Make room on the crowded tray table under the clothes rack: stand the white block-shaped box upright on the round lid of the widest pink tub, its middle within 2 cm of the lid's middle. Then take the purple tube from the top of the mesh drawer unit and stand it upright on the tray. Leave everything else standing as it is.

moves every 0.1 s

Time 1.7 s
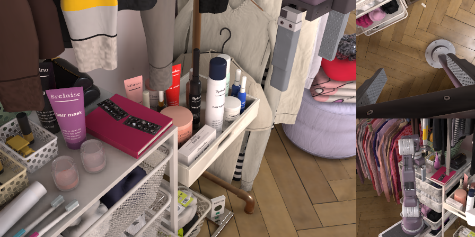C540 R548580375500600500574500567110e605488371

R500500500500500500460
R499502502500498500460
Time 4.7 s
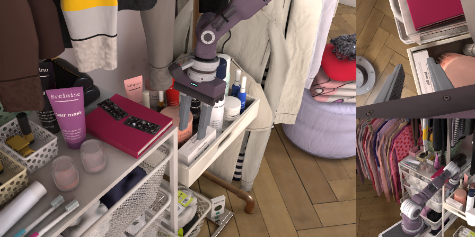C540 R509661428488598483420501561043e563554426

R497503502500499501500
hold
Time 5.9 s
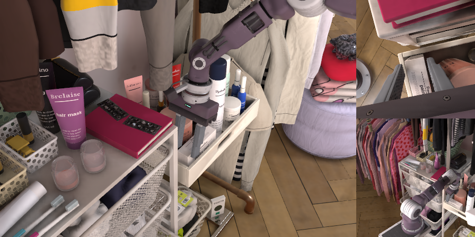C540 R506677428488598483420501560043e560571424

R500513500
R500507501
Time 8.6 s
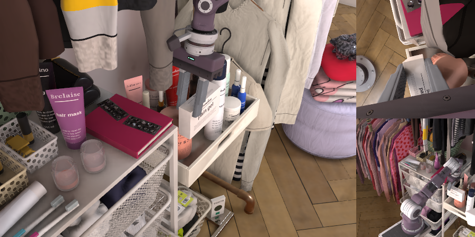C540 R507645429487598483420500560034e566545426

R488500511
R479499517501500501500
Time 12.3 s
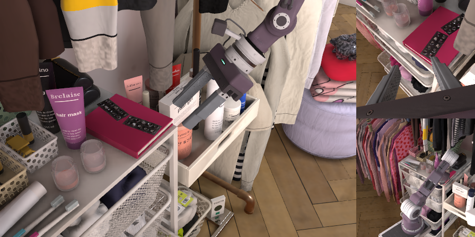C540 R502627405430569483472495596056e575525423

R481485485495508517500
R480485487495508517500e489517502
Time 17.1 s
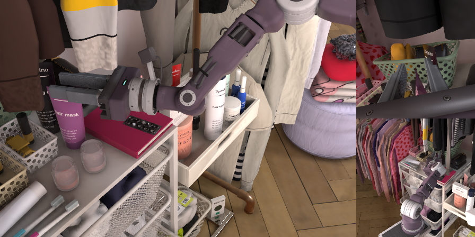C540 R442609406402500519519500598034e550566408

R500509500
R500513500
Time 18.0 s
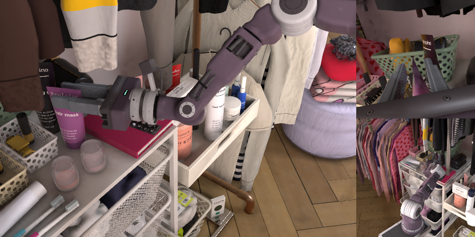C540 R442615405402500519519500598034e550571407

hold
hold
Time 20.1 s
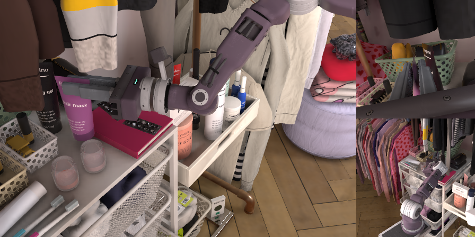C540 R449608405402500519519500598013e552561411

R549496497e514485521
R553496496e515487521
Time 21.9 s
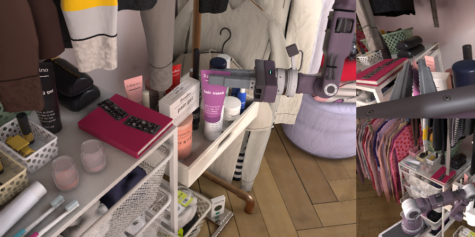C540 R519634448401499511511500599013e594572450

R496542515
R495542509
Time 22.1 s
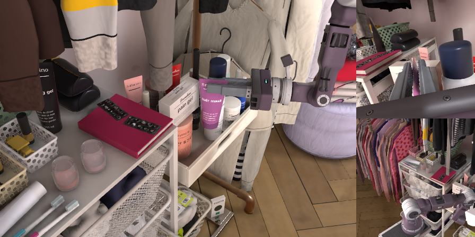C540 R518643451401499511511500599013e594581449

R496540504
R498537501
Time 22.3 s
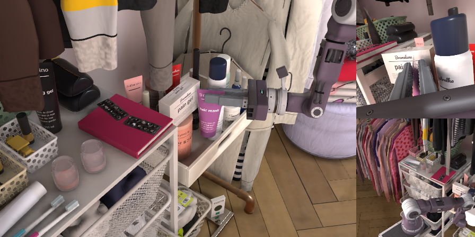C540 R518652452401499511511500599013e594590447

R500530500
R500524500
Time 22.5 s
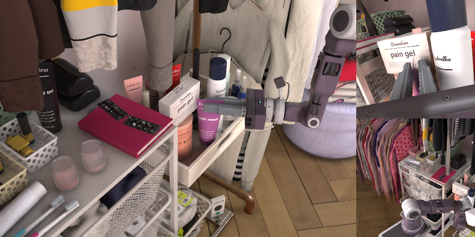C540 R518659452401499512512500599013e594597445

R499517500
R499512500
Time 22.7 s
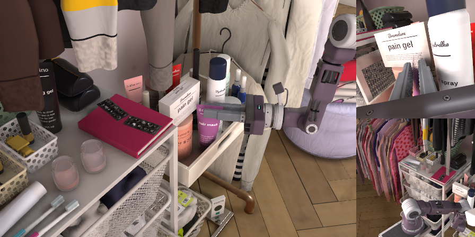C540 R518663452401500512512500599013e595601443

R500506500
hold
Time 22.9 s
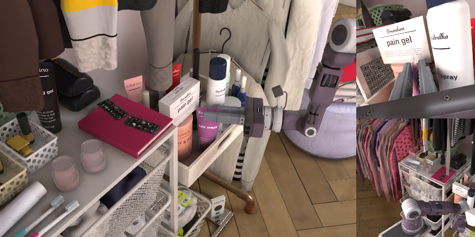C540 R517665452401500512512500599013e595603443

hold
hold
R500500500
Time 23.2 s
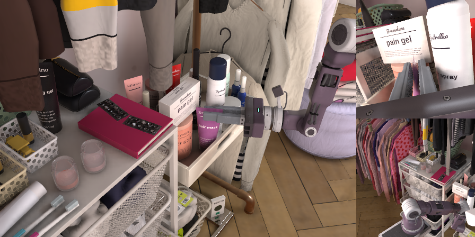C540 R518665452401500512512500599013e595602443

hold
R500501500
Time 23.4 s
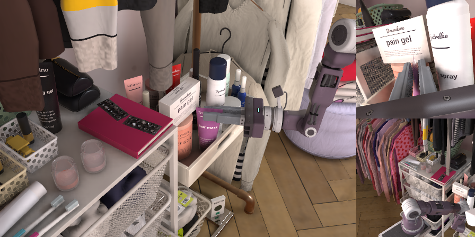C540 R518665452401500512512500599013e595603443

hold
R500500500
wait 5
R500500500500500500510
hold
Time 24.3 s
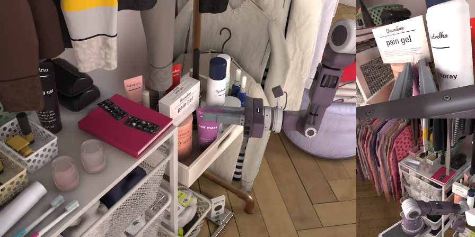C540 R518665452401500512512500599013e595603443

hold
hold
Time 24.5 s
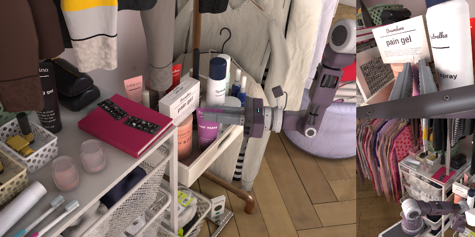C540 R518665452401500512512500599022e595603443

hold
R504499499
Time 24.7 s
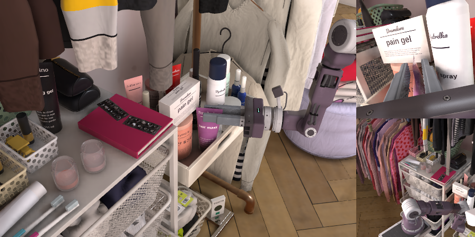C540 R518665452401500512512500599023e595603443

R510496498
R518492498
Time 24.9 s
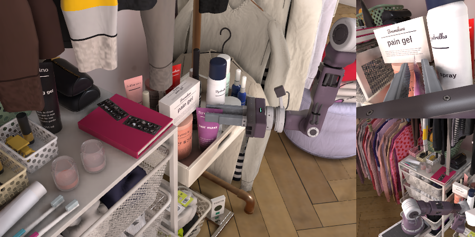C540 R520664452401500512512500599023e596602444

R526489497
R532486496500500499500
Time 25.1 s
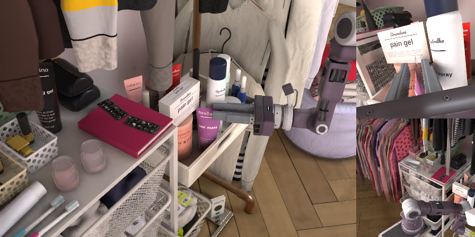C540 R525662451401500513513500599023e598599446

R534485496500499498500
R532484497499499495500
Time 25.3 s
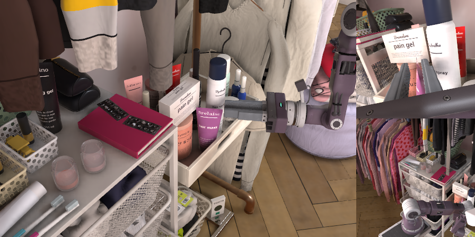C540 R533659450401502512512500599023e602594449

R527484497499499491540
R520486497499500491540
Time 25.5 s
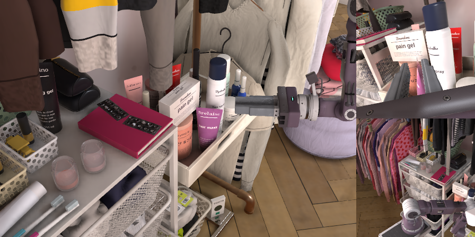C540 R539655450401509512512500599023e604586452

R513490498499500494540
R506494499499499497540
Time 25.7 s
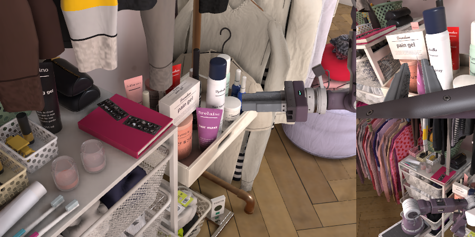C540 R542653449402515513513500599030e604581453

R502498500500499499535
hold
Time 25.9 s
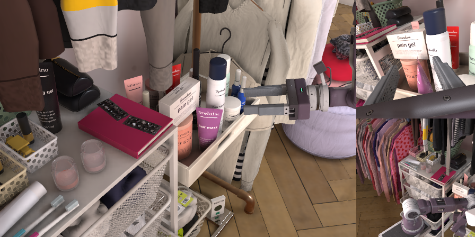C540 R542653449402516512512500599063e604580453

R500500500500500500500
hold
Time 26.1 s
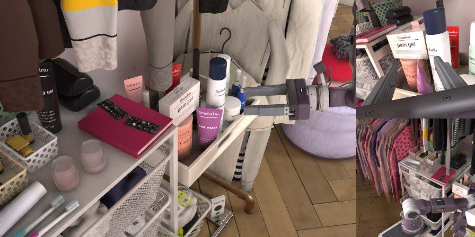C540 R543653449402516512512500599065e604580453

hold
hold
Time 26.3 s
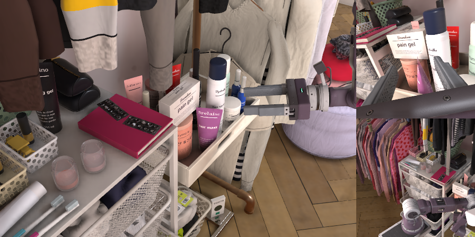C540 R543653449402516512512500599065e604580453

hold
hold
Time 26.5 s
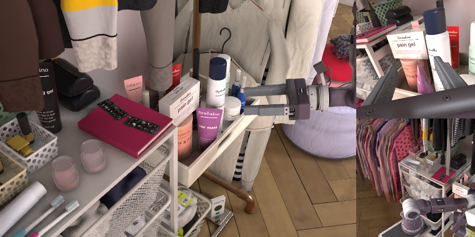C540 R542653449402516512512500599065e604580453

hold
hold
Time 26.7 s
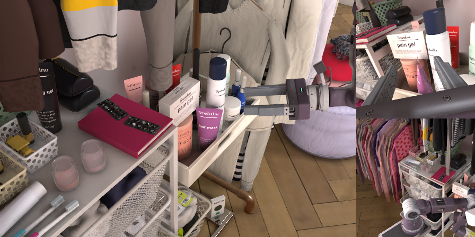C540 R542653449402516512512500599065e604580453

hold
hold
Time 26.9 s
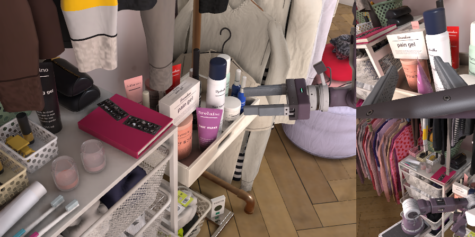C540 R542653449402516512512500599065e604580453

done
